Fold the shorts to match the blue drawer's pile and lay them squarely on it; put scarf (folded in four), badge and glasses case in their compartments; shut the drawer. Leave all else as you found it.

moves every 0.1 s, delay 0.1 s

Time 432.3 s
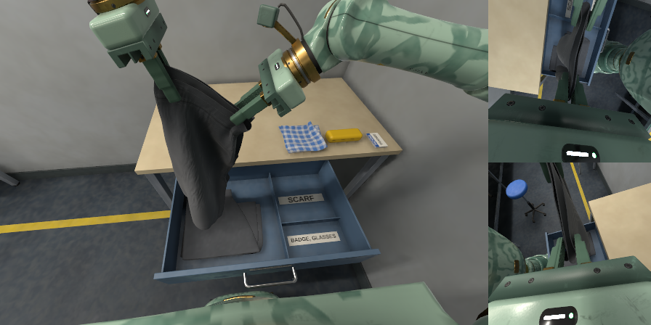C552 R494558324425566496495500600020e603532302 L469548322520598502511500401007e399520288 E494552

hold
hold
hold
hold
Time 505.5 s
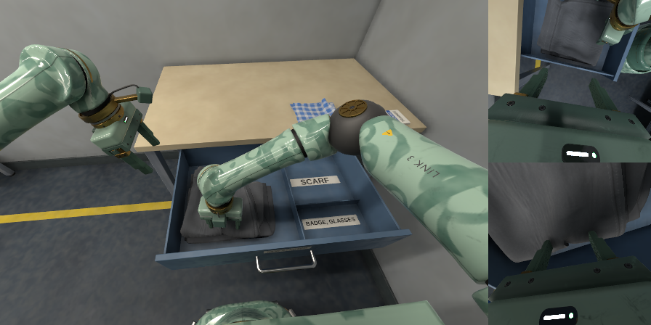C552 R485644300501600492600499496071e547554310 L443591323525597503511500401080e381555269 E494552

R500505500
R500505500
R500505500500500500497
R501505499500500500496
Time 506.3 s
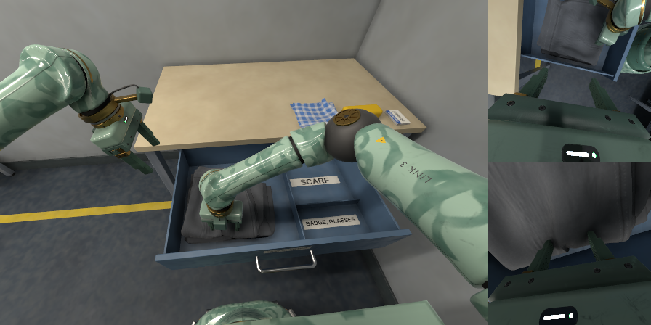C552 R485649300501600492600499497070e546557309 L443591323525597503511500401080e381555270 E494552

hold
hold
hold
R500500500
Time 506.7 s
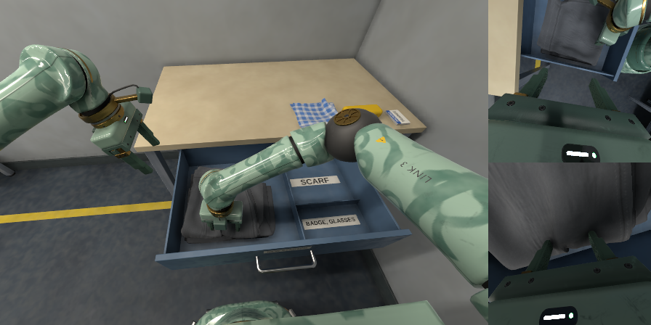C552 R485648300501600492600499497070e546556309 L443591323525597503511500401080e381555269 E494552

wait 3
R501500499500500500505
R502501500
R503501500500500500505
R504501500
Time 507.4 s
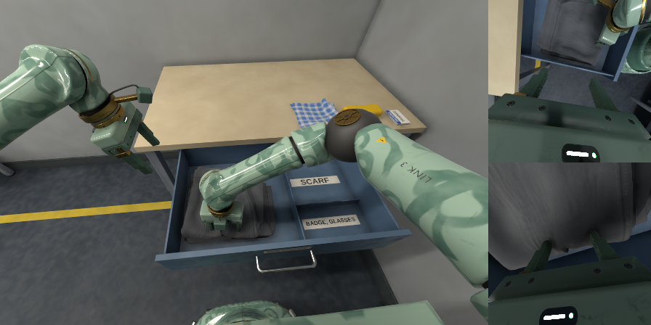C552 R485649300501600492600499497080e547557309 L443591323525597503511500401080e381555269 E494552

R504501500500500500505
R505500501
R505500501500500500505
R504501501
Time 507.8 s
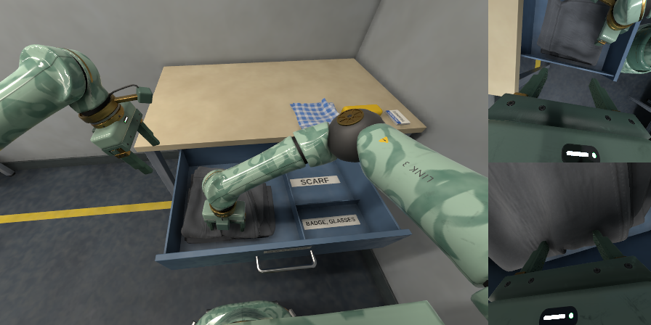C552 R487649300501600492600499497089e549556309 L443591323525597503511500401080e381555269 E494552

R504501500500500500505
R504500500
R504500501501500499505
R505501501
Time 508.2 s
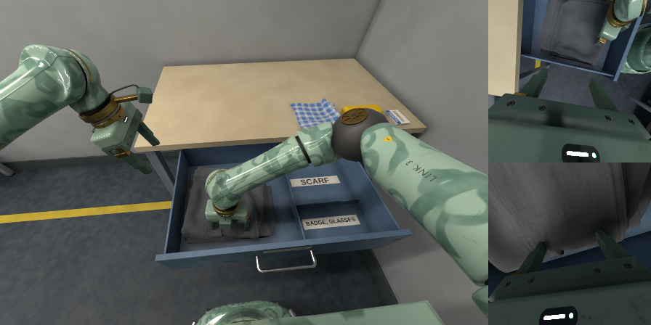C552 R488649300500600492600499497099e550556310 L443591323525597503511500401080e381555269 E494552

R505501500500500500505
R505500500
R504500500500500500505
R504501501
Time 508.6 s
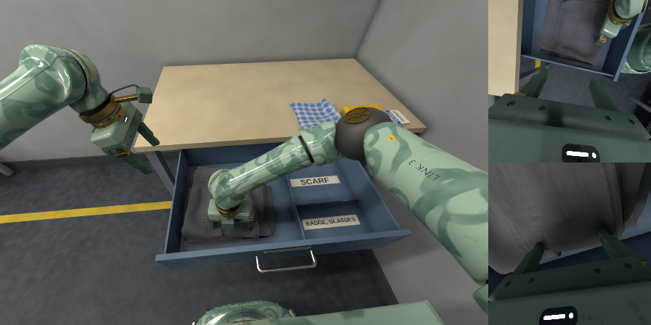C552 R490649300500600492600499497108e552556310 L443591323525597503511500401080e381555269 E494552

R504501501
hold
hold
hold
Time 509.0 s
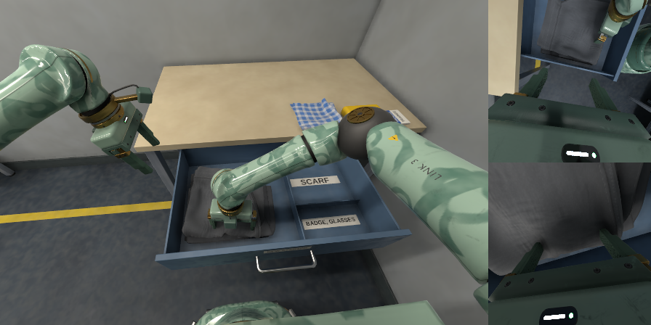C552 R491649301500600492600499497109e552556310 L443591323525597503511500401080e381555269 E494552

hold
R501492499
R501484500500500500497
R502476501500499500500
R503472501500497500495
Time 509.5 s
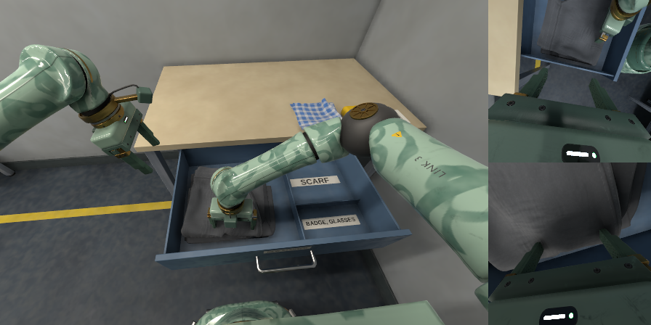C552 R491645301500600492600499497106e554552311 L443591323525597503511500401080e381555269 E494552

R505472504501492501496
R508474506502486501495
R509475507502483502500
R510476507502483502489
